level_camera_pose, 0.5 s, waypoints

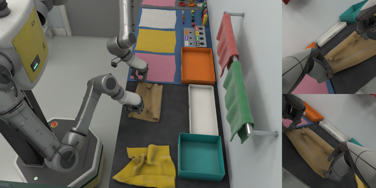R -36 1001 735, 2 100 0, 100 -2 -4, 19, tips 15 26 134, 16 76 135, 7 47 80, -11 43 71. L -10 994 923, 2 100 0, -98 2 19, 0, tips 17 -43 132, 18 -58 133, 7 -49 67, -11 -46 60. Base. Camera 1036, 0 77 64, 100 0 0
R491750434502600500600498496019t500500500i500500500m500500500r500500500 L498748481502600500402502519000t500500500i500500500m500500500r500500500 B500500500

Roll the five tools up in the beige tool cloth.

R491753434503600500600497496019t500499500r500500499 Lt501489496i502509496
